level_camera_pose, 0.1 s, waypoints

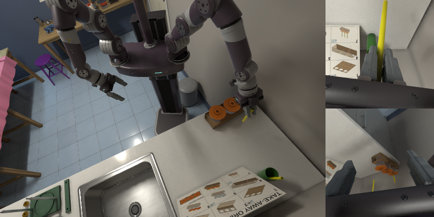R -350 652 518, 53 85 -1, 3 -1 100, 94. L 284 677 332, 25 91 -34, 95 -15 29, 15. Base. Camera 998, -16 85 50, 98 18 0
R413663379553585499503499600094 L571669333525591466595485529015 B500500500

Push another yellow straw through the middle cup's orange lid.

R412663380554584499504499600094 L564669354525592470596482523013
